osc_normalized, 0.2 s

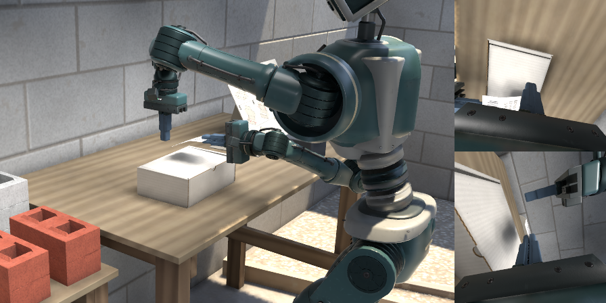R 452 -8 931, 99 2 -10, 10 -2 99, 0. L 536 71 942, 0 0 -100, 100 3 0, 0. Base. Camera -424 1324 1398, 50 -82 -30, -85 -53 4

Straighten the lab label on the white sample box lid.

[-0.005, 0.013, -0.006, -0.003, -0.002, 0.008, 0.94, 0.000, 0.000, 0.000, 0.000, 0.000, 0.000, 1.00, 0.000, 0.000, 0.000]
